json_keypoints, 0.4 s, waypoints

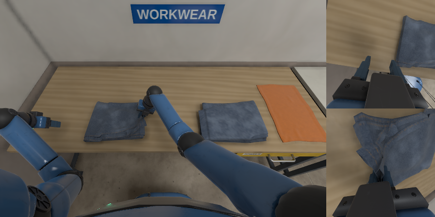R 585 131 859, 0 40 -92, 1 92 40, 15. L 463 551 970, 41 0 -91, 0 -100 0, 57. Base. Head 0 55. Camera 102 0 1620, 57 0 -82, 0 -100 0
{"right": {"points": [585.4, 83.4, 969.1, 585.2, 115.1, 852.0, 585.5, 147.4, 866.1]}, "left": {"points": [414.0, 551.0, 1079.8, 462.8, 513.0, 970.0, 462.5, 589.8, 970.2]}, "base": [0.0, 0.0, 0.000], "head": [0.000, 0.958]}

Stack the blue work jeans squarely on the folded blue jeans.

{"right": {"points": [586.6, 93.0, 1011.4, 586.4, 128.5, 895.9, 586.7, 154.9, 907.6]}, "left": {"points": [413.5, 551.2, 1083.4, 462.4, 513.2, 973.7, 462.1, 590.1, 973.8]}, "head": [0.002, 0.959]}
